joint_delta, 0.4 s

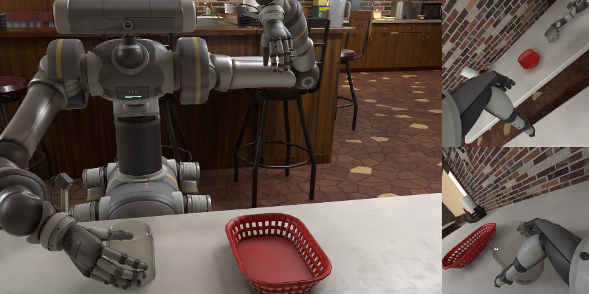R joints 107 20 -49 59 107 -44 14, 899 7 793, -20 90 -39, 98 22 0, 81, tips 13 -15 101, 17 93 102, 3 94 103, -10 94 100, -22 87 86. L joints 25 82 88 135 106 -111 40, 480 356 1036, 0 0 -100, -100 0 0, 81, tips 13 10 103, 18 -89 104, 3 -89 105, -11 -90 102, -24 -88 86. Torso joints 30. Camera 1521 44 1191, -93 16 -33, 17 99 0

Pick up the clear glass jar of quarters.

R500500500500500500500495t500507502i500492502m500488502r500487503l499490505
